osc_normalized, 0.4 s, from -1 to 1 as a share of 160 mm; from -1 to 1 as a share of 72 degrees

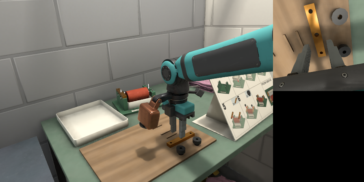R 456 -74 855, 0 0 -100, -99 14 0, 34. Base. Camera 59 404 1256, 74 -57 -36, -64 -77 -8

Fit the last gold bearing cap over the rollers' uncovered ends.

[0.001, -0.001, -0.126, 0.000, 0.000, 0.000, 0.39, 0.000, 0.000, 0.000]
